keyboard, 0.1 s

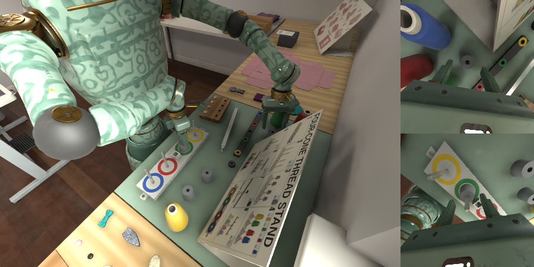R -100 516 441, 1 100 0, 43 0 -90, 58. L 266 538 500, -2 96 -27, -100 0 7, 66. Base. Camera 604, -4 75 66, 100 6 0

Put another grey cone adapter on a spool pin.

R> d5 r20 s6
